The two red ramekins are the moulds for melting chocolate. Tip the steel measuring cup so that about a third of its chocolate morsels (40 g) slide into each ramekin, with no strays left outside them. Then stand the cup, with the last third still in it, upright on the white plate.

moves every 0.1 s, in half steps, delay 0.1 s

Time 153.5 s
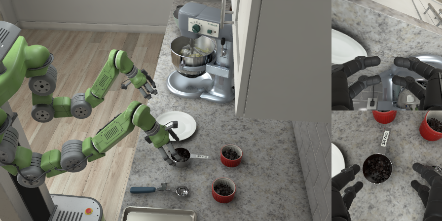C541 R503763488551586506511500401094t518445647i518555647m482555647r482444646e406750473 L477762584556582512479500598020t518518631i518482631m482482631r482518631e392768567

R512514528 L476504557502488500500
R509512521 L482502540502492500500
R505506511 L489500519
hold
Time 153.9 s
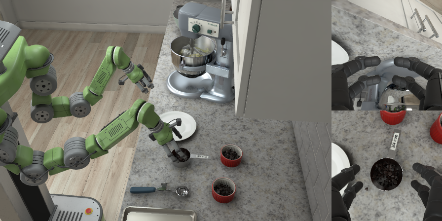C541 R506766493551586506513499401094t518445647i518555647m482555647r482444646e408750475 L473763594555582516472500596020t518518631i518482631m482482631r482518631e390769570

hold
L498498498
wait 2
R498498498
R497498495 L497498495
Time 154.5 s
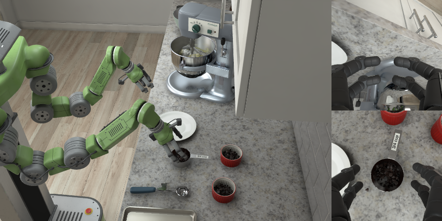C541 R506766493551586506513500401094t518445647i518555647m482555647r482444646e408751475 L473763594555582516472500596020t518518631i518482631m482482631r482518631e390769570

hold
hold
R498498498
hold
R498506498t500502500i500499500m500499500r500503500
